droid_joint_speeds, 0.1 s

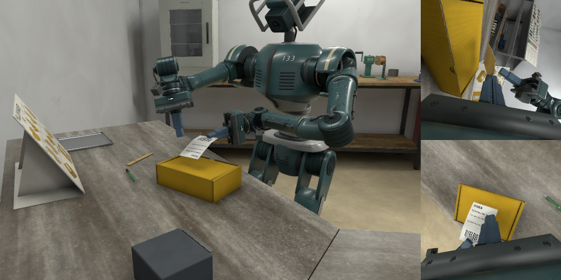R joints 75 14 -55 71 74 -96 15, 567 -30 171, 7 33 -94, 57 -79 -23, 0. L joints 65 26 -98 125 160 88 3, 467 6 143, 96 -22 -17, 17 -3 99, 0. Torso joints 451. Base. Camera 1227 764 466, -67 -68 -30, -70 71 -1

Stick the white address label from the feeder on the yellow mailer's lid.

[-0.06, -0.35, -0.13, -0.41, -0.18, 0.25, -0.08, 1.00, -0.14, -0.02, -0.06, -0.33, -0.17, -0.25, 0.16, 1.00, 0.000, 0.000, 0.000, 0.00]
